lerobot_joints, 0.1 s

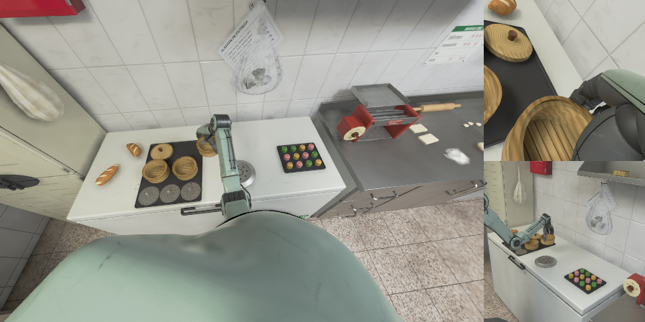R joints -38 29 87 20 -84 -30, 543 463 145, 0 1 -100, 33 94 1, 115, tips 20 -19 143, 28 132 146, 5 130 147, -16 125 146. Torso joints 729. Base. Head 26 56. Camera 94 31 847, 50 25 -83, 44 -90 0
{"j1.pos": -37.6, "j2.pos": 29.2, "j3.pos": 87.0, "j4.pos": 19.8, "j5.pos": -83.7, "j6.pos": -29.7, "grip.pos": 100, "thumb_x.pos": 19.5, "thumb_y.pos": -19.4, "thumb_z.pos": 143.0, "index_x.pos": 27.5, "index_y.pos": 131.7, "index_z.pos": 145.8, "middle_x.pos": 5.3, "middle_y.pos": 130.4, "middle_z.pos": 147.0, "ring_x.pos": -16.3, "ring_y.pos": 125.1, "ring_z.pos": 146.0, "t1.pos": 728.7, "forward.pos": 0.0, "left.pos": 0.0, "turn_left.pos": 0.0, "pan.pos": 26.0, "tilt.pos": 55.9}

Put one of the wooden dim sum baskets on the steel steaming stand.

{"j1.pos": -32.6, "j2.pos": 23.7, "j3.pos": 94.3, "j4.pos": 22.5, "j5.pos": -87.9, "j6.pos": -34.0, "grip.pos": 100, "thumb_x.pos": 16.9, "thumb_y.pos": -10.3, "thumb_z.pos": 144.6, "index_x.pos": 26.7, "index_y.pos": 118.2, "index_z.pos": 149.9, "middle_x.pos": 5.0, "middle_y.pos": 123.5, "middle_z.pos": 148.2, "ring_x.pos": -16.1, "ring_y.pos": 123.5, "ring_z.pos": 145.8, "t1.pos": 728.8, "forward.pos": -0.1, "left.pos": 0.0, "turn_left.pos": 0.0, "pan.pos": 26.0, "tilt.pos": 55.9}
